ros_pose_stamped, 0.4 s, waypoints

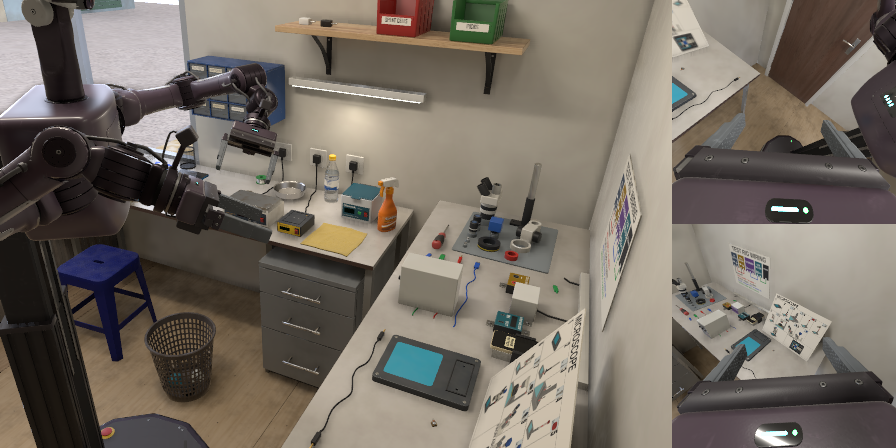R 400 -442 527, 90 -6 -42, 2 -98 19, 110. L 409 26 428, -30 -76 -57, -94 15 30, 110. Base. Camera 344 -1170 904, 21 86 -46, 97 -23 3
right_pose: {position: {x: 0.3999, y: -0.4416, z: 0.5266}, orientation: {x: 0.842, y: 0.061, z: 0.531, w: 0.076}}
right_gripper: {position: 0.1100}
left_pose: {position: {x: 0.4085, y: 0.0260, z: 0.4278}, orientation: {x: 0.625, y: -0.630, z: 0.185, w: 0.423}}
left_gripper: {position: 0.1100}
base: {forward: 0.0000, left: 0.0000, turn_left: 0.000}

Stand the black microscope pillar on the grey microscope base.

right_pose: {position: {x: 0.3982, y: -0.4412, z: 0.5272}, orientation: {x: 0.841, y: 0.062, z: 0.532, w: 0.077}}
left_pose: {position: {x: 0.4069, y: 0.0264, z: 0.4283}, orientation: {x: 0.625, y: -0.630, z: 0.186, w: 0.423}}
base: {forward: 0.0167, left: 0.0083, turn_left: -0.019}
